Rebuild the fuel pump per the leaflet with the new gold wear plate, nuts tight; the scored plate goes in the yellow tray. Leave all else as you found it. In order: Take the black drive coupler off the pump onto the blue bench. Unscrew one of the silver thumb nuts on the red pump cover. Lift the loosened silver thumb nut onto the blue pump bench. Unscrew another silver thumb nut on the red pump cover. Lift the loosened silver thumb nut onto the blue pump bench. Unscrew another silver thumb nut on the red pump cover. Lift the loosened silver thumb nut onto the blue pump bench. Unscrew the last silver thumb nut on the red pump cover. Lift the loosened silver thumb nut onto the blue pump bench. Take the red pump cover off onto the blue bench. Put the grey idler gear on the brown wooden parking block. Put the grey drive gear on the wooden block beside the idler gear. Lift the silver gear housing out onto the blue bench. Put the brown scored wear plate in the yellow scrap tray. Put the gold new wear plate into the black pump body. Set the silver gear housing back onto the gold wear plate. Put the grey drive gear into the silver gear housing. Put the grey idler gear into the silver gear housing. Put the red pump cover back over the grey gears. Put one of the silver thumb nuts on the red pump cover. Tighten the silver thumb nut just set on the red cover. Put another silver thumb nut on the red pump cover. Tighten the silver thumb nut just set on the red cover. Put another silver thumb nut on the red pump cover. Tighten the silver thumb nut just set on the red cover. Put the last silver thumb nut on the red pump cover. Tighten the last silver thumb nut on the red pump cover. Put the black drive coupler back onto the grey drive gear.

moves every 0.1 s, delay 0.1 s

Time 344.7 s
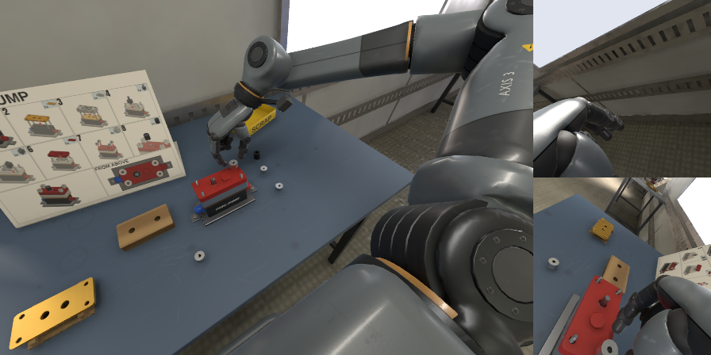C548 R477586342500600500408500460016t517524624i525568625m506544575r487540567e576519323 L343571211500600499598500478096t517513622i529394623m506393625r482393621e410578148

R500505500
Rt500505500i500496500
Rt500500499i500496500
R500500500t501506498i500495499m500500499
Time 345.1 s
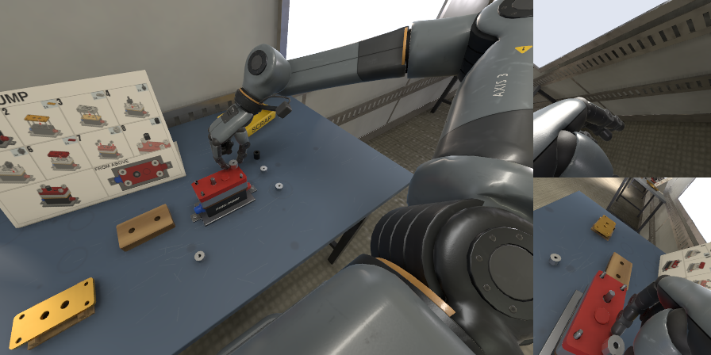C548 R477588342500600500408500460009t517528624i525564625m506544575r487540567e576520323 L343571211500600499598500478096t517513622i529394623m506393625r482393621e409578148

R500500500500496500500t501514496i499489496m500500497r500500497
R500500500500481500500t501513497i499491497
R499500499500464500500i499491497m500500497r500500497
R499500499500451500500i499490497m500500497r500500497
